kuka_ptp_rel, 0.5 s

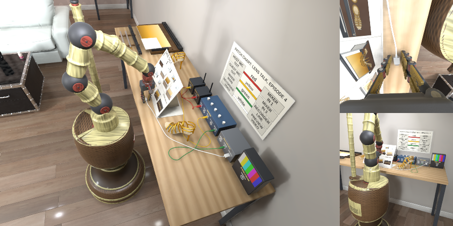R joints -28 -24 36 124 11 43 -88, 292 180 888, -5 12 -99, -95 -30 2, 31. Torso joints 94. Base. Camera 300 -793 1854, 12 65 -75, 99 -9 8

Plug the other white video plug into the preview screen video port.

PTP_REL {A1 0.13, A2 0.29, A3 0.41, A4 -0.01, A5 0.12, A6 -0.60, A7 -0.30}
